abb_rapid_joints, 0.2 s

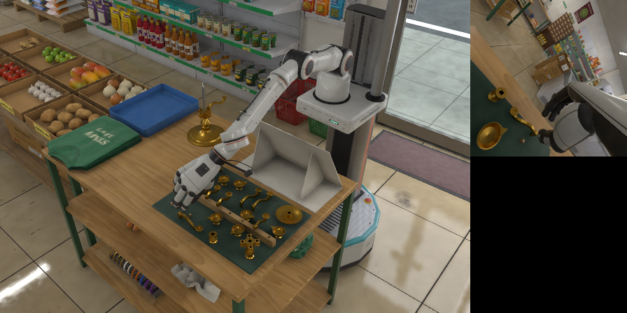R joints -7 66 47 -54 34 19, 958 24 931, 15 -39 -91, 99 9 12, 29, tips 22 41 177, 34 91 178, 9 92 178, -14 57 94, -30 55 85. Torso joints 579. Base. Camera 1678 983 2041, -56 -56 -61, -70 71 -1
MoveAbsJ [-7.2,65.5,46.6,-53.7,34.1,19.1], vmax, fine, tool0;
g_MoveTo 28.8;
Set_thumb [21.7,41.3,177.0];
Set_index [33.6,91.3,178.4];
Set_middle [8.7,91.6,177.7];
Set_ring [-14.2,57.4,94.0];
Set_little [-29.9,55.4,84.6];
Set_torso [578.9];
Set_base [0.0,0.0,0.0];

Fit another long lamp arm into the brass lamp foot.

MoveAbsJ [-7.0,65.4,46.7,-53.4,33.9,19.0], vmax, fine, tool0;
g_MoveTo 28.7;
Set_thumb [21.7,41.4,177.0];
Set_index [33.6,91.2,178.5];
Set_middle [8.7,91.0,178.2];
Set_ring [-14.3,57.2,93.8];
Set_little [-29.5,55.3,84.7];
Set_base [-0.9,22.5,0.0];
